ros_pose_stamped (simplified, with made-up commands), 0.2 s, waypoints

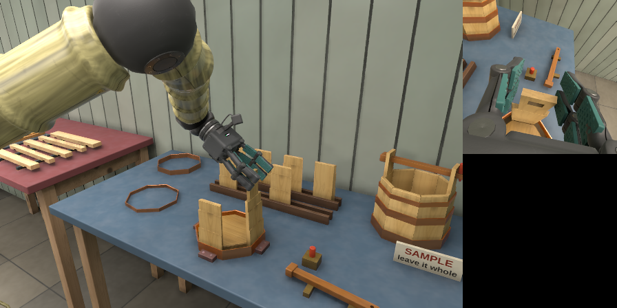R 753 -339 213, 29 -78 -56, -94 -35 -1, 54. Camera 273 -903 563, 54 75 -37, 80 -59 -3
pose: {position: {x: 0.7525, y: -0.3385, z: 0.2133}, orientation: {x: 0.724, y: -0.506, z: 0.386, w: 0.266}}
gripper: {position: 0.0537}

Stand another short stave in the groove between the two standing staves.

pose: {position: {x: 0.7522, y: -0.3390, z: 0.2417}, orientation: {x: 0.723, y: -0.505, z: 0.387, w: 0.268}}
